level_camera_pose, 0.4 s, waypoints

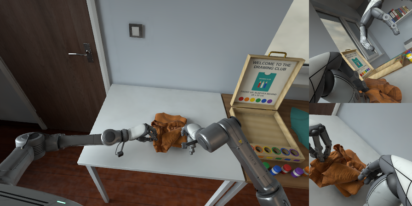R 177 673 438, -1 100 3, -12 -3 99, 81, tips 11 2 134, 25 99 135, 6 100 136, -11 100 131. L 29 757 516, 69 70 18, -66 71 -24, 0, tips 16 -39 136, 25 -54 136, 3 -54 137, -12 -51 131. Base. Camera 863, 3 70 72, 100 -4 0
R544668360499600503488497599081t500500500i500500500m500500500r500500500 L507689379569570518434571476000t500500500i500500500m500500500r500500500 B500500500

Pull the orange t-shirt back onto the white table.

R549664355497600509478491597081m500500499 L501673379572566520459565436000t505462483i495520491m502512494
